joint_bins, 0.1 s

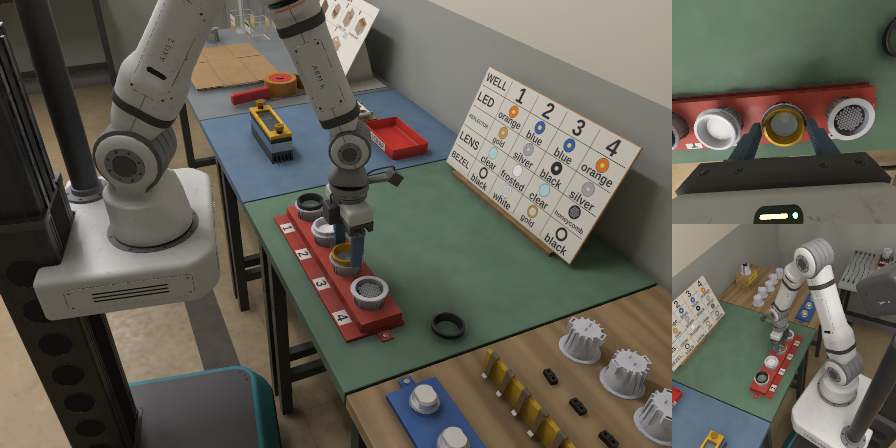R joints 15 24 135 0 21 -26, 414 -92 76, 0 0 -100, 19 -98 0, 65. Torso joints 490. Base. Camera 208 -900 727, 18 80 -58, 98 -22 1

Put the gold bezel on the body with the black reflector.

128 128 128 128 128 128 171 128 128 128 128
